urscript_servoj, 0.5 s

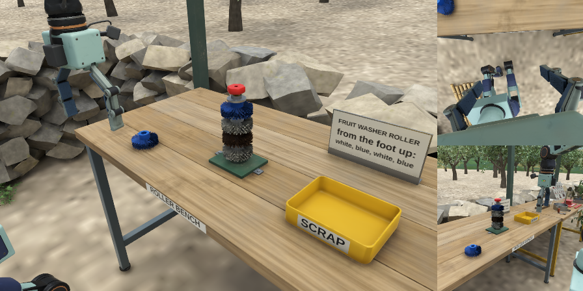R joints 30 -8 -3 115 0 73 -33, 304 -180 258, 0 0 -100, 0 -100 0, 138. Torso joints 249. Base. Camera -52 -750 523, 72 51 -48, 56 -83 -5
servoj([0.5262, -0.1436, -0.0492, 2.0023, -0.0075, 1.2804, -0.5729])
rq_move(0)
set_torso([0.249])
set_base([0.000, 0.000, 0.0000])

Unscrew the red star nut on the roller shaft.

servoj([0.5263, -0.1413, -0.0495, 2.0005, -0.0073, 1.2822, -0.5734])
set_base([0.112, -0.074, 0.0015])
